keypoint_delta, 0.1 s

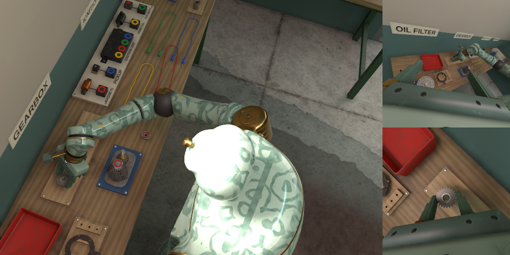R -232 1319 576, -30 93 -23, -65 -2 76, 45. L -142 1006 176, -47 47 75, 75 -24 62, 110. Base. Camera 1378, 12 85 52, 99 -14 0

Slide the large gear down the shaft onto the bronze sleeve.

R526466520507500503511501479 L501500500499500501499499501 B500500500
